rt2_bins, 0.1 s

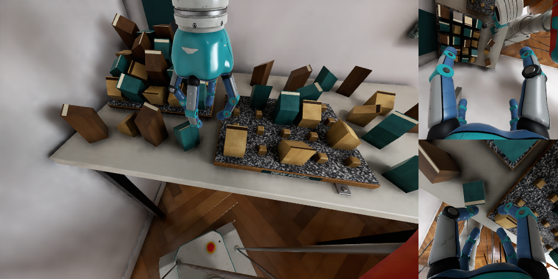R 345 -102 116, 0 0 -100, -64 -76 0, 49, tips 0 -31 122, 31 0 122, 0 32 123, -31 0 123. L 448 14 515, 0 0 -100, -89 -45 0, 126, tips 0 73 123, 73 0 123, 0 -73 123, -73 0 123. Base. Head -23 50. Camera 147 -30 282, 59 -25 -77, -39 -92 0

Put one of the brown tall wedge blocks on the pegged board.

0 141 145 128 128 128 117 149 128 128 128 128 128 128 128 128 128 128 128 128 128 128 128 128 128 128 0 128 128 128 128 128 128 128 128 128 128 128 128 128 128 128 128 128
